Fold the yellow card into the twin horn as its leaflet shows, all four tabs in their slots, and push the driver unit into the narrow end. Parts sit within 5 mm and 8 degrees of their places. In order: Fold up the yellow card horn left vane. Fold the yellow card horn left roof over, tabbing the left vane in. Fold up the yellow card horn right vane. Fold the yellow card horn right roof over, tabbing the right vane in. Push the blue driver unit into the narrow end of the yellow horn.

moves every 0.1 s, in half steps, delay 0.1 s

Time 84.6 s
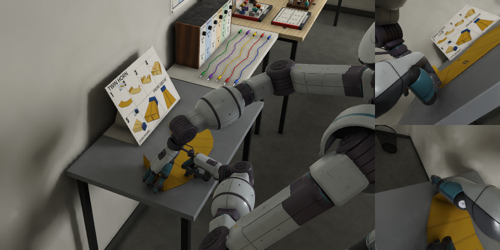C536 R485821588523597506406523477000t584618598i533601630m507609638e594730643 L504820601438577518565563457000t530445600i526440654m508446593e528773468

hold
Rm499493500 Li502512495
R503504505m499492499
R503500505
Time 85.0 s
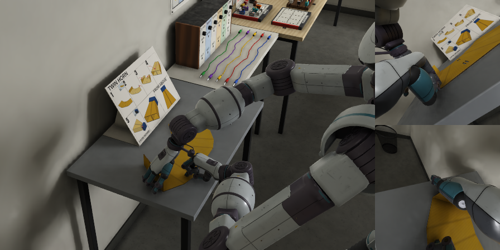C536 R485821588522597506406523477000t584618598i533601630m507608638e594731643 L504820601439577518565563457000t530446600i526441653m508446593e528773468

R503494505m500491499 Li502510496
R503484505
R504478507m500491499
R507472510m500490498e504478514 Li501509497
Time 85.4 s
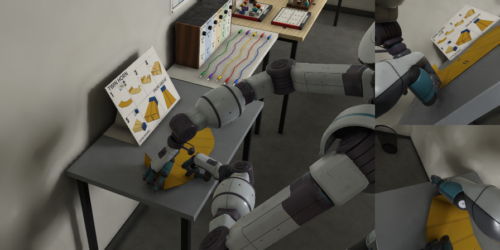C536 R485818588522597506406523477000t584618598i533601630m507608638e595730644 L504820601439577519565563457000t530447600i526442653m508446593e528773468

R511468514e508474519
R515462519m500490498
R520462523
R520464527 Li501508497
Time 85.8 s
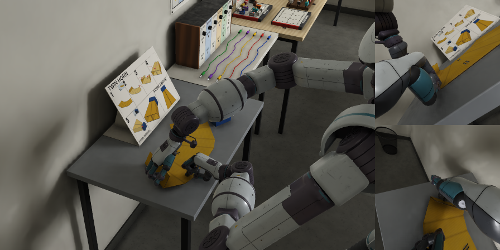C536 R487811591523597506406523477000t584618598i533601630m507600636e596725647 L504820601439577519565563457000t530446600i526441653m508446593e528773468

R521468529m500499500
R521476529m500501500
R524482530m500505501
R519488526m500506501 Li501508497
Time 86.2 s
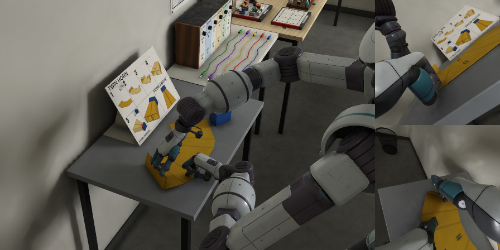C536 R492805596522597506405523477000t584618598i533601630m507599636e602722653 L504820601439577519565563457000t530446600i526441653m508446593e528773468

R516494521m500505501e515488519
R509498513
hold
R500502504m500501500
